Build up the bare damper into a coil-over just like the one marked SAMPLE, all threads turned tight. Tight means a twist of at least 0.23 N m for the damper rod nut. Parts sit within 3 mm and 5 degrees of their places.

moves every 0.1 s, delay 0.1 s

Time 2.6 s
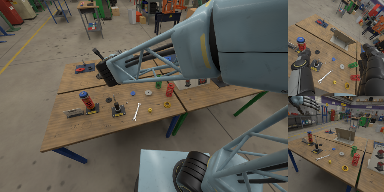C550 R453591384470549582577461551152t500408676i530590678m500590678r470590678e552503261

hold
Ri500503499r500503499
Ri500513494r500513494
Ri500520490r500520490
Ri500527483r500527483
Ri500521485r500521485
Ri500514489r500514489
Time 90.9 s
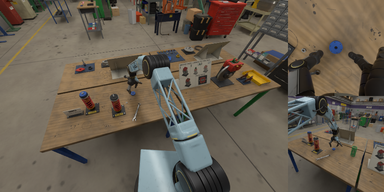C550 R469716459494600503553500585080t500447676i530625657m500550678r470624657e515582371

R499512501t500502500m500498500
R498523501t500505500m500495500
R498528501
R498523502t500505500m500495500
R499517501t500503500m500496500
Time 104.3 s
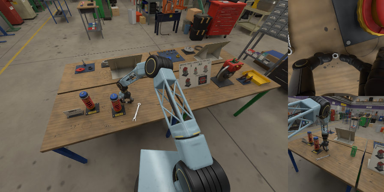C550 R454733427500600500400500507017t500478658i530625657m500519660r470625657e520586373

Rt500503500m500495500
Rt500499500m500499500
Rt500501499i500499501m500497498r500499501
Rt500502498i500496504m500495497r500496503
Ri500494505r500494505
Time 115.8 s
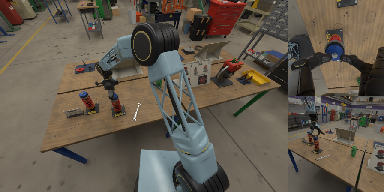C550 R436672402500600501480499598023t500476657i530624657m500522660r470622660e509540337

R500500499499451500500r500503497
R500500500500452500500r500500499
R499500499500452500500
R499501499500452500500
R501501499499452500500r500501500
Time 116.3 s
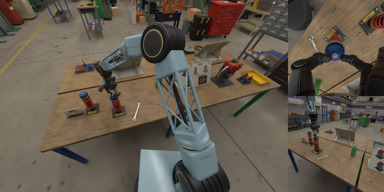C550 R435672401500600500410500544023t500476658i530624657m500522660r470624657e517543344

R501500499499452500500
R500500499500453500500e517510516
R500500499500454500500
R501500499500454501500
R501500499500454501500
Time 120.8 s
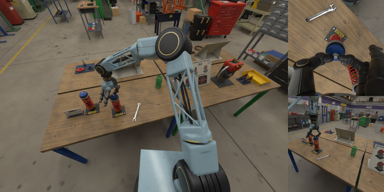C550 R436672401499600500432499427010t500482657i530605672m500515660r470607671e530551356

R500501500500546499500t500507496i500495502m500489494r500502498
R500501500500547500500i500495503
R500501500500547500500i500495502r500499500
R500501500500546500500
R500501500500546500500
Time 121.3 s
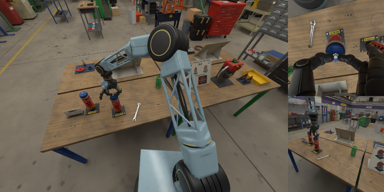C550 R436672401500600500400500505010t500482657i530597675m500514660r470603673e522546350

R500501500500547500500
R500501500500548500500i500499501m500489495
R500501500500548499500
R500501500500548499500e485495488
R500501500500548500500
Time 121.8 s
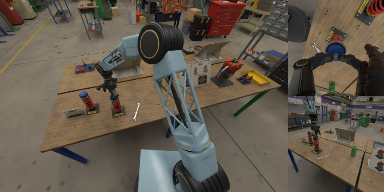C550 R436672401500600500441500580010t500481657i530595676m500514660r470602674e514542342

R500501500501549500500
R500501500501549499500
R499501500500548500500
R499501500500548500500
R499501500500548500500
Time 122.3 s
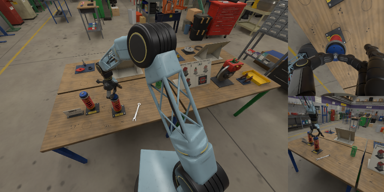C550 R436673401499600500527501596010t500481658i530595676m500514660r470602674e506539335

R499501501500548499500
R499501501500549499500e486500488
R499501501501549500500
R499501501501548500500
R499501501500548499500
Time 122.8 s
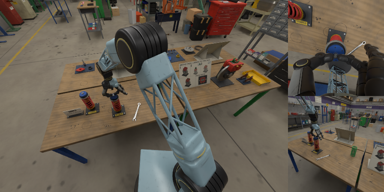C550 R436672401499600500593500538010t500481658i530595676m500514660r470602674e498538328

R499501501500549499500
R499501501500549500500
R499501501500548500500
R499501501500543500500
R500501501500526499500
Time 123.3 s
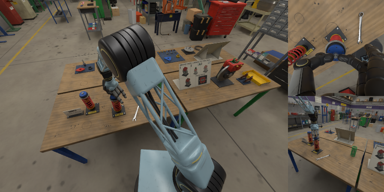C550 R436672400500600500587500451010t500482658i530595676m500515660r470602674e490539321

R500501502500509500500
R500501502500501500500
hold
Rt500505497m500492496r500504497
R500501501500497500500t500501499m500497499r500502499
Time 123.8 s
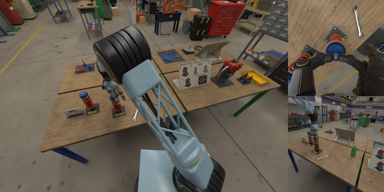C550 R436672401500600500578500438010t500482658i530595676m500515660r470602674e487539319

R500501501500495500500t500499500m500500501r500501500
R500501501500493500500m500501500
R500501501500487500500t500498500
R501501501500474500500t500498500m500502500
R501501501500462500500t500496500i500505497m500504500r500504497
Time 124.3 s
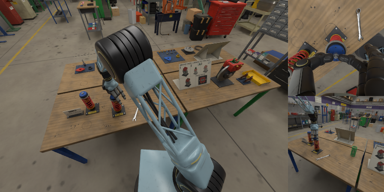C550 R436673401500600500587500451012t500481657i530595676m500516660r470602674e488539320

R500500501500455500500t500496500i500515492m500506500r500511493
R500500501500453500500i500517491r500514491e518498515
R500499500500452500500i500516490r500513491
R501499500500451501500i500515489m500501500
R500500499499451501500i500512491r500505496
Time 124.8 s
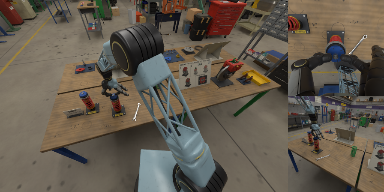C550 R436673401500600500594499533022t500477657i530614666m500522660r470615665e496539326

R500500500499452500500t500499501i500508493m500499500r500505496
R500500501500452500500r500505496
R500500500500452500500i500503498r500505496
R500500500500452500500i500503497r500505496
R500500500499452500500i500504496
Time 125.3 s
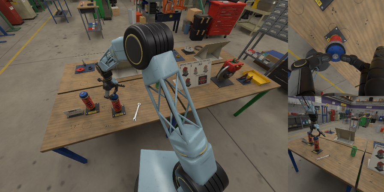C550 R436673401501600500532499595022t500476658i530622659m500521660r470622660e504539333

R500500500499452501500
R500500500500452501500r500502498
R500500500500451500500e518506515
R500500499500451500500
R500500500499452500500
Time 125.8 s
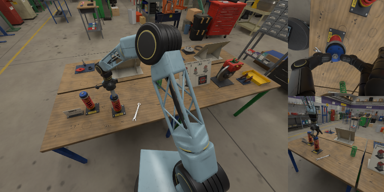C550 R436673401500600500444500583022t500476658i530625657m500521660r470623659e512541340

R500500499500452500500
R500500499500452500500
R500500499500452500500
R501500500499452500500
R500501500499453500500
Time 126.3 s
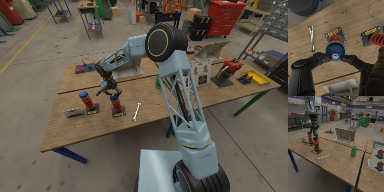C550 R436672401500600500400500508022t500476658i530625657m500521660r470623659e520545347

R500500500500454500500e516511515
R500499499500454501500
R501500499500454500500
R501500500500454500500
R500501499500454500500
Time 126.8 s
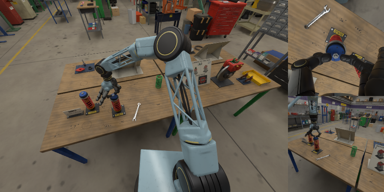C550 R436673401500600500430500429022t500476658i530625657m500521660r470623659e528550355

R501500500500454500500
R501500500500454500500
R500500500500454500500e514516515
R501500500500454500500
R501500500500455500500
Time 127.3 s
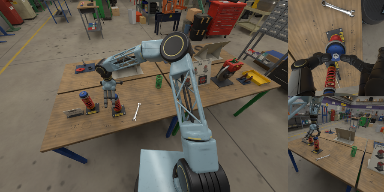C550 R436673401500600500509500400022t500476658i530625657m500521660r470623659e535558362

R500500499500456500500
R500500499499456500500
R500500501499460500500
R500500501500476500500e507511507
R500500499
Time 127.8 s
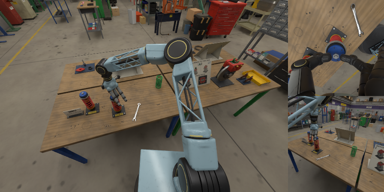C550 R436673401500600500576500435022t500476658i530625657m500521660r470623659e540565368

R501500499500499500500
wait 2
R500500500
Rt500501500r500502498
Rt500504500m500496500
Rt500505500m500495500
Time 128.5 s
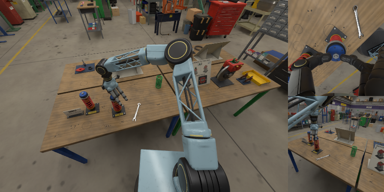C550 R436673401500600500578500437022t500476658i530625657m500521660r470622659e541567369

Rt500505500m500495500
Rt500504500m500495500
Rt500503500m500495500
Rt500504500m500500499
Rt500501498i500499501m500497498r500502498
Rt500501498i500495505m500495497r500499500
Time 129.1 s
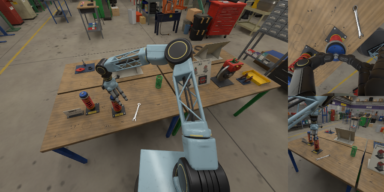C550 R436673401500600500578500437011t500482659i530625657m500516660r470622660e541567369

R500501500500512500500t500502498i500494505m500494498r500498501
R500500500500530500500i500493506r500499501
R500500500500541500500r500501499
R499501500500545500500i500495504
R499501500500545500500i500497502e490486489
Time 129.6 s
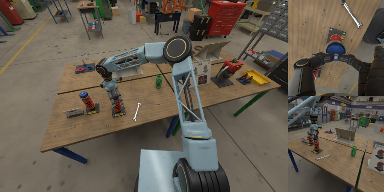C550 R436673401500600500543500410010t500482658i530617663m500515660r470617663e539563366

R499501500500545500500r500498502
R499501500500546500500i500499501r500496503
R499501500500546499500i500498501r500497502
R499501500500546499500e487489489
R500501501500546500500i500499500r500499501
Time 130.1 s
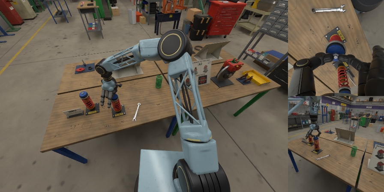C550 R436673401500600500460500408010t500482658i530613666m500515660r470614665e532555359

R500501501500546500500i500499500r500498501
R500501501500547500500
R499501501500547500500
R500501501500546500500
R500501501500546499500
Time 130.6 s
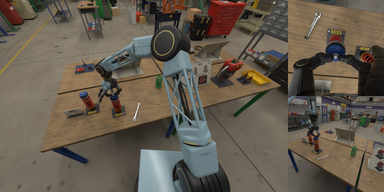C550 R436673401500600500404500472010t500481658i530611667m500515660r470612667e525548353

R500501501500546499500e486493488
R500501501500546500500
R500501500500547500500
R500501500500548500500
R500501500500548500500
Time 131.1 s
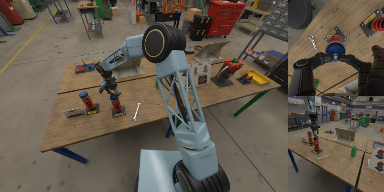C550 R436673401500600500417500556010t500481658i530611667m500514660r470612666e518543346

R500501500500548500500
R500501500500548499500
R500501500500549499500e485496488
R500501500501549499500
R500501500501548500500
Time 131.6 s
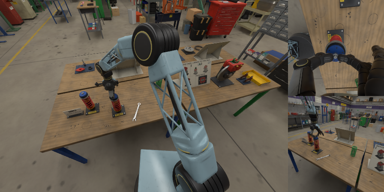C550 R436673401500600500493500600010t500481658i530611667m500514659r470612666e510540338

R500501500500548500500
R500501500500548500500
R500501500500548499500
R500501500500548499500t500504498i500499501r500498501
R500501500500549500500i500498502m500495498r500497502
